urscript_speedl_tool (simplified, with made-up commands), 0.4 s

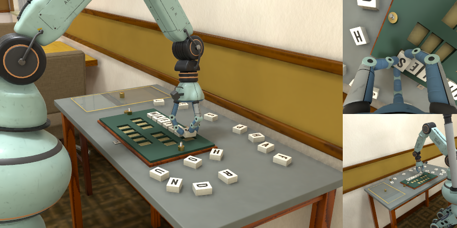R 57 453 1108, 2 98 -22, -52 20 83, 25, tips 0 -11 139, 25 5 145, -25 6 145. Base. Camera 498, 0 34 94, 100 0 0

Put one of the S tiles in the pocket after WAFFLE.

speedl(in_tool([0.001, -0.001, 0.007, 0.02, -0.02, 0.03]), a=5)
rq_move(236)
set_thumb([0.000, 0.000, 0.000])
set_index([0.000, 0.000, 0.000])
set_middle([0.000, 0.000, 0.000])
set_base([0.000, 0.000, 0.000])
